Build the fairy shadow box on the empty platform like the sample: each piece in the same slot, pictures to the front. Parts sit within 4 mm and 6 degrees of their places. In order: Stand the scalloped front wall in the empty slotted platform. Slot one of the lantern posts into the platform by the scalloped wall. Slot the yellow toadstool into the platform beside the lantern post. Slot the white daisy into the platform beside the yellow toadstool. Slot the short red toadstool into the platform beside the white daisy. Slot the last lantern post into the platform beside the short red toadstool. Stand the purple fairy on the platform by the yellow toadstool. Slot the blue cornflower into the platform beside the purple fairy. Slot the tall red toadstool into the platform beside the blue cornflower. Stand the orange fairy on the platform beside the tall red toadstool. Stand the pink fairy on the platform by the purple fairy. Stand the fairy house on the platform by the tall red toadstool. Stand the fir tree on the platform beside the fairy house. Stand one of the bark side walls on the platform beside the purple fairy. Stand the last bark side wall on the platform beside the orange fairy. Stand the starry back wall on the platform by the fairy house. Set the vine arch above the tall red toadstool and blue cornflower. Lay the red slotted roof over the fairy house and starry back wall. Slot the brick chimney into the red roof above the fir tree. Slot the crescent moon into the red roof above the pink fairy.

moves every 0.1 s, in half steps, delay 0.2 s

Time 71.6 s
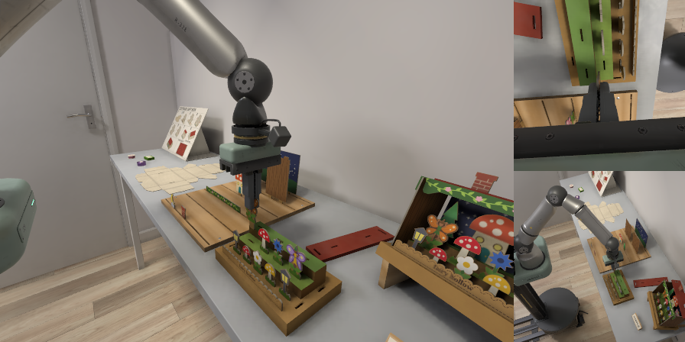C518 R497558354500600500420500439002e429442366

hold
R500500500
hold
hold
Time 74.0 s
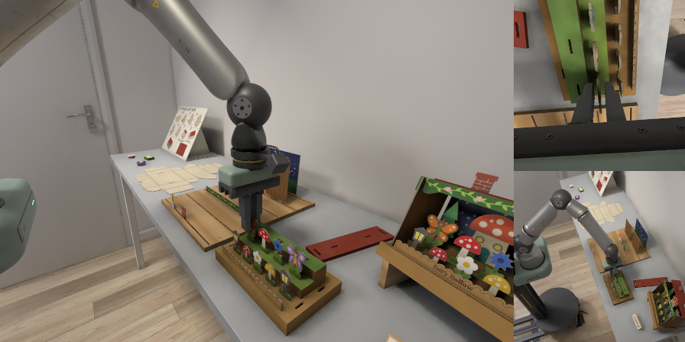C518 R497565353500600500420500440013e431444367

R497430537500500500509
R494466567
R494506592
R495524603
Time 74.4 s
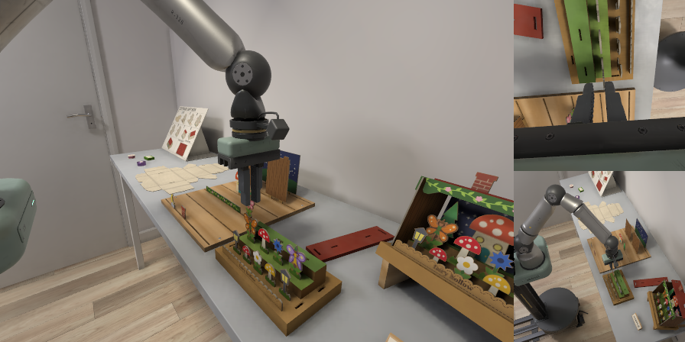C518 R496551359500600501420501440022e424439369

R493530601500498500500
R493540594e498534554
R494550578
R496560545
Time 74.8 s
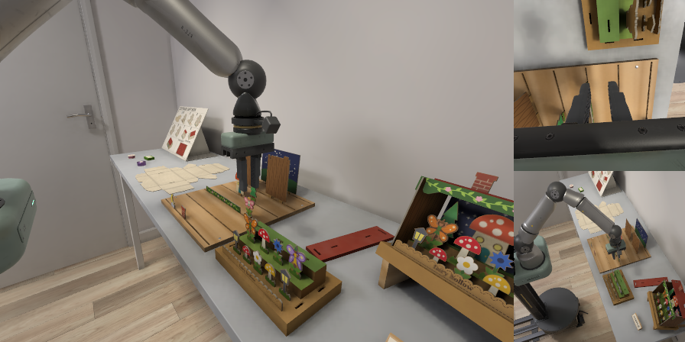C518 R495556381500600500420500439022e423445380

R498564512
R501552498
R501534498
R500514500
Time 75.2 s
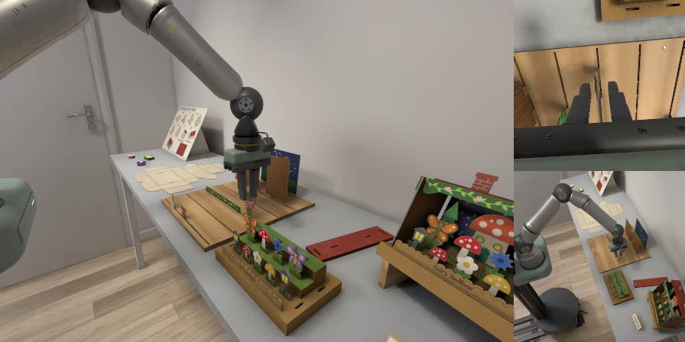C518 R494570390500600500420500440022e426452385

R500504500
hold
hold
R500500500500500500478
hold
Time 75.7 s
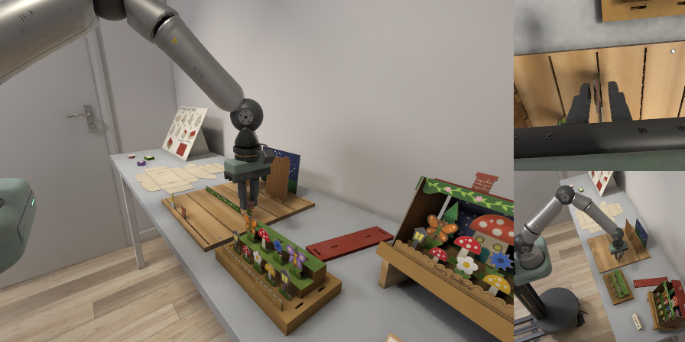C518 R494573390500600500420500439022e427453385

hold
hold
R500494500
R501476498
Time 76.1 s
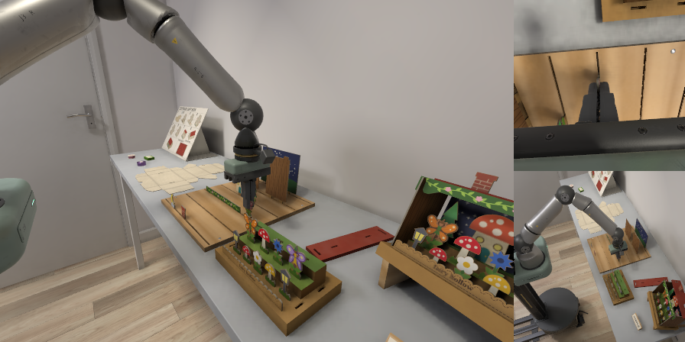C518 R494573390500600500420500439001e427453385

R502458492
R513444471
R528444446
R539460424
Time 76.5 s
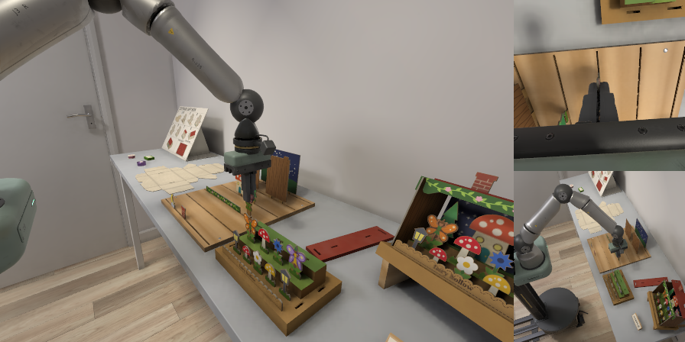C518 R496564387500600500421500439001e425449382

R542476413
R543484409
R544486407
R544488407
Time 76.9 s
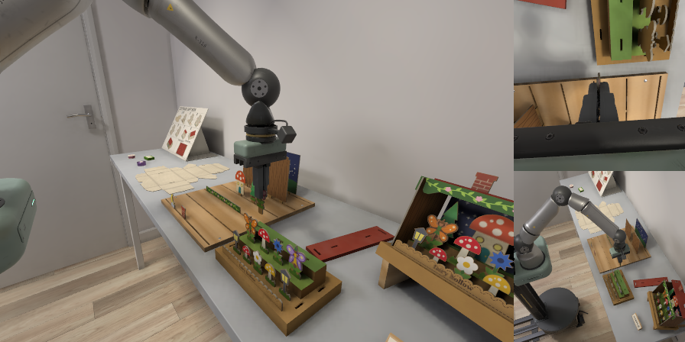C518 R505557368500600501420500439001e431447373

R543488409498500499500
R541488410
R542490415
R536496425
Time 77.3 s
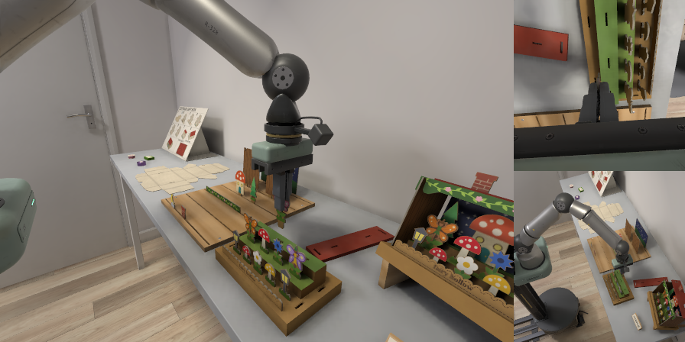C518 R514554348500600500420500439001e438449363

R527506441
R515516465
R509520486
R503514499
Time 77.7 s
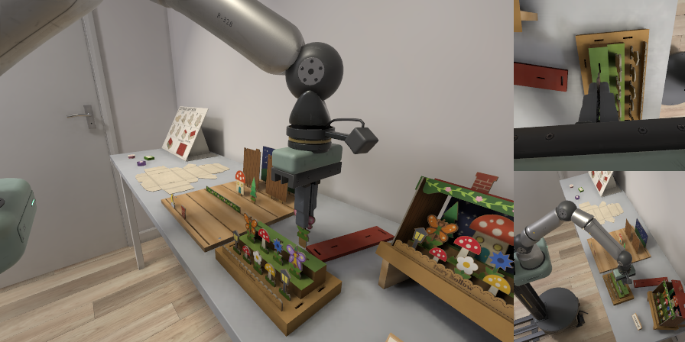C518 R520555334500600500420500439001e444453356

hold
hold
hold
R500504500
R500508500500502500500
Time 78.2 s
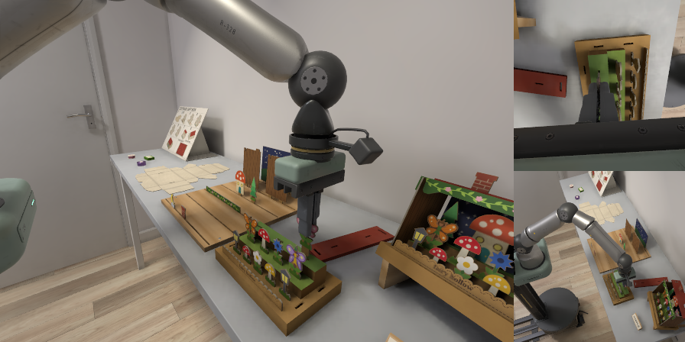C518 R521557334500600500420500439001e445454356

R500510500
R500512500
R500516500
R500518500
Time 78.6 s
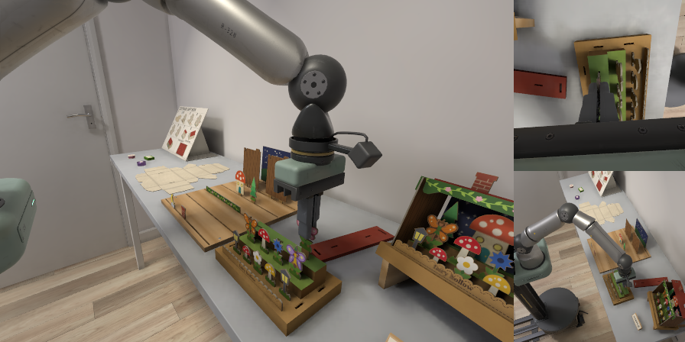C518 R521559334500600500420500440001e445455356

R500514500
R500510500e503508505
Re500506506
hold
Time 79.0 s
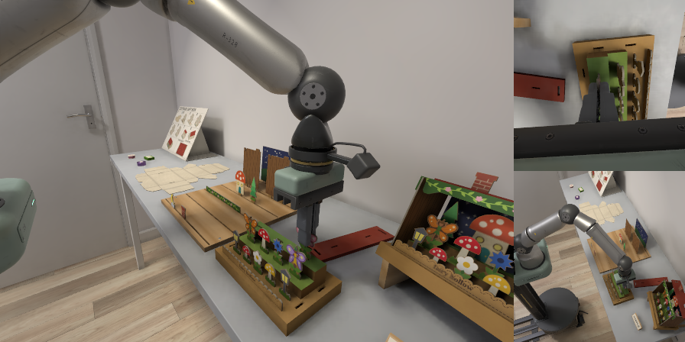C518 R521562334500600500420500440001e446457356

hold
hold
R500500500500500500511
hold
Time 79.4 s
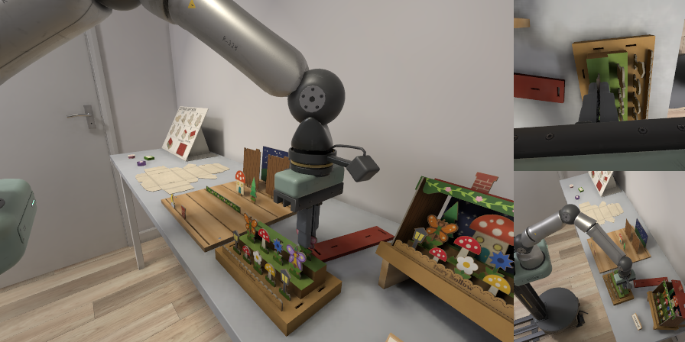C518 R521563334500600500420500440001e446457357

hold
hold
R500490500
R500466500
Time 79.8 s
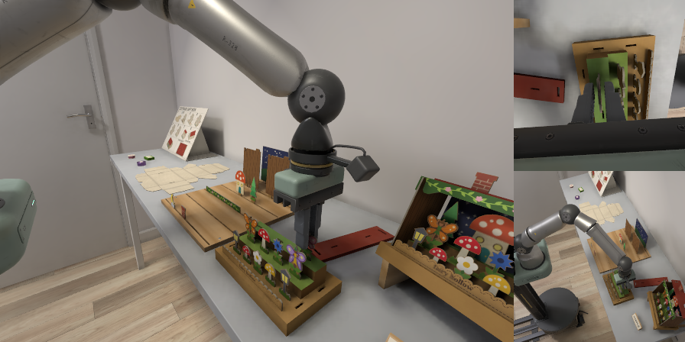C518 R521563334500600500420500440012e446457357

R498440508
R494422519
R485424539500500500512
R475442566
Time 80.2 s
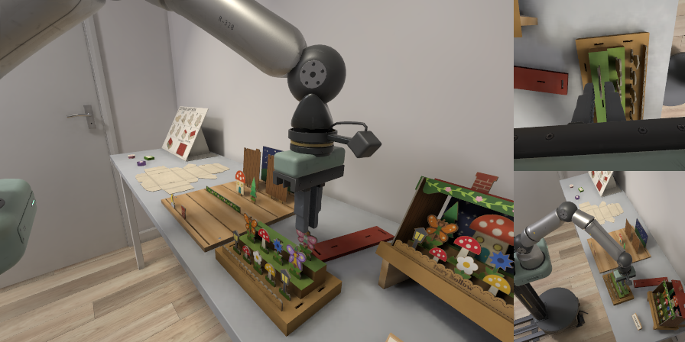C518 R520551336500600500420500440012e442451357

R469466585
R467486592
R466500596
R466504596
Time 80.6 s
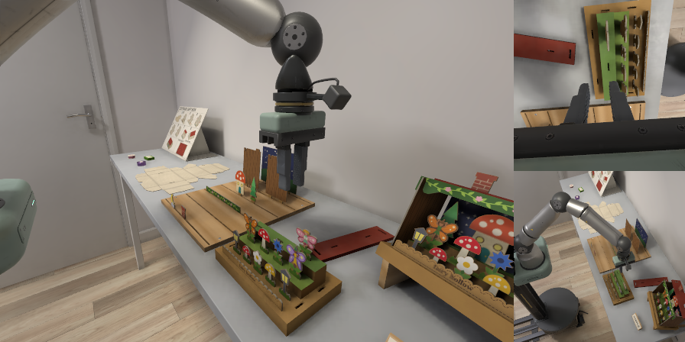C518 R514542353500600500420500440024e432444365

R466506596
R466506596
R464506596
R464506596e472504543
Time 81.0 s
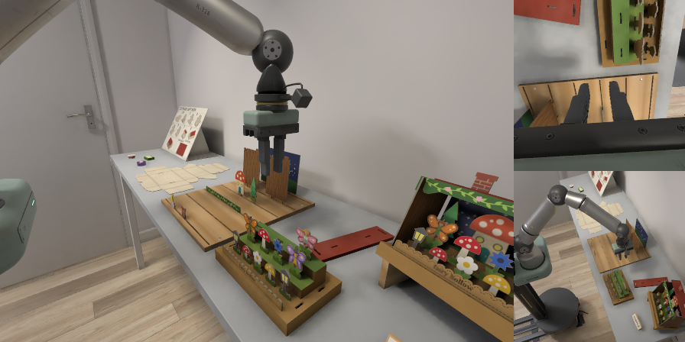C518 R506543375500600500420500440024e425443374

R466506594e472508543
R466506596e475508540
R466506596e476510536
R466506596e478512537
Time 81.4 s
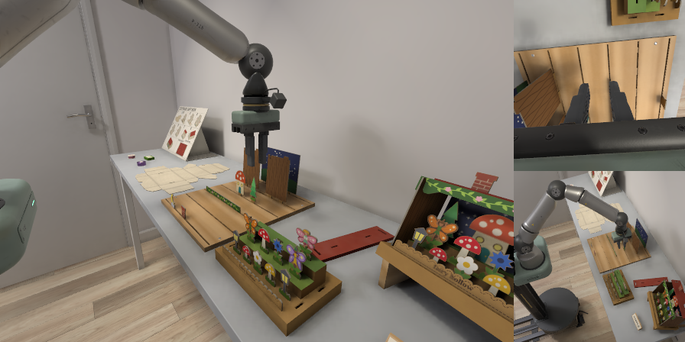C518 R498544397500600500420500440024e419444383

R466510594e480516538
R467518592e482522538
R470538583e490530539
R477558566502498501500e499538537
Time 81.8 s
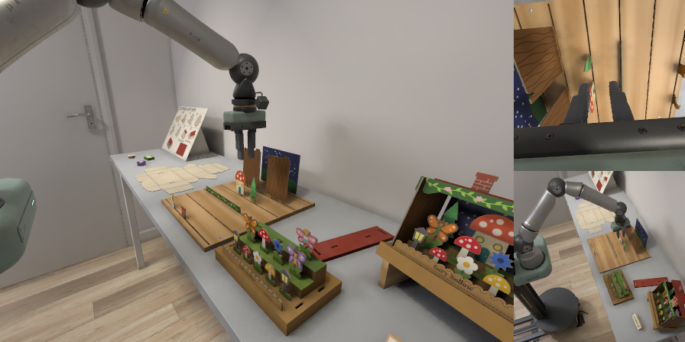C518 R490547418500600500420500440024e414448392

R484570543
R491570520500500500500
R498560506
R500544500
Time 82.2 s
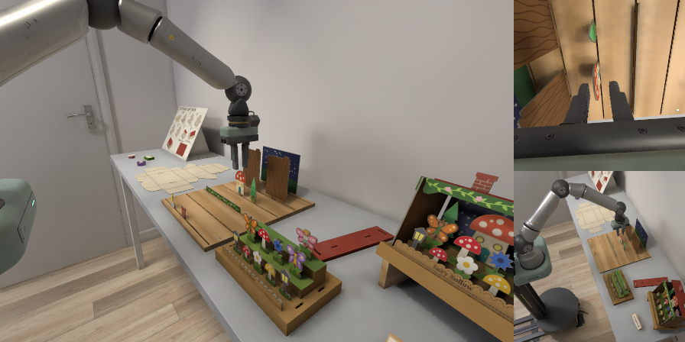C518 R486561428500600500420500440024e415456399

R501526498
R501510498
R500502500
hold
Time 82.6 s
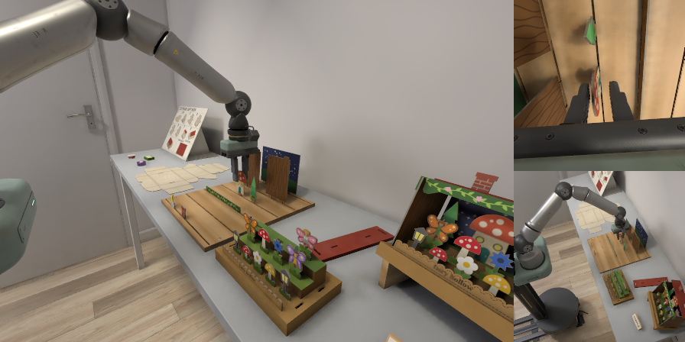C518 R487568428500600500420500440024e416460400

hold
R496500505
R493500508500500500475
R494500506
hold
R500500500
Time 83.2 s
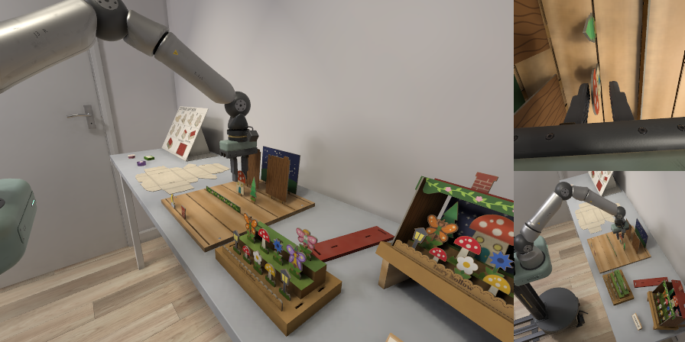C518 R486568429500600500420500440003e416459401

R500496500
R500480500
R502462494
R511458464
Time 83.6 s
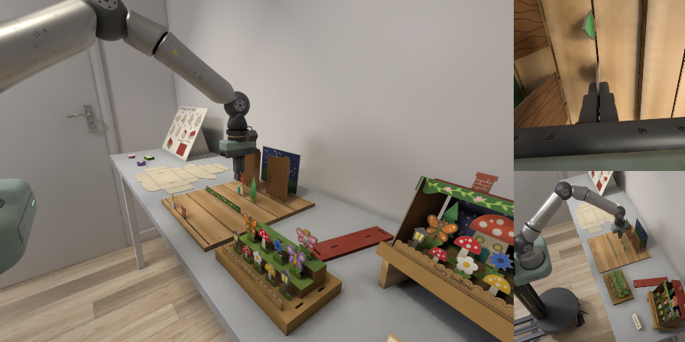C518 R485567430500600500420500440001e415458400

R522464429
R528474410
R529482407
R531486403
